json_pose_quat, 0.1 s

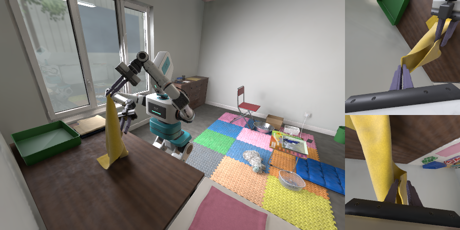R 498 75 1015, 69 63 -35, -57 78 27, 28. L 544 77 1261, 75 -16 -64, -56 38 -74, 5. Base. Camera 879 779 1478, -70 -58 -41, -65 76 3
{"right": {"position": [0.498, 0.075, 1.015], "rotation": [0.496, -0.181, 0.801, 0.281], "gripper": 0.028}, "left": {"position": [0.544, 0.077, 1.261], "rotation": [0.307, -0.475, 0.772, -0.290], "gripper": 0.005}, "base": [0.000, 0.000, 0.000]}

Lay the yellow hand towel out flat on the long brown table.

{"right": {"position": [0.500, 0.073, 1.015], "rotation": [0.497, -0.181, 0.801, 0.281], "gripper": 0.014}, "left": {"rotation": [0.308, -0.475, 0.772, -0.291]}}
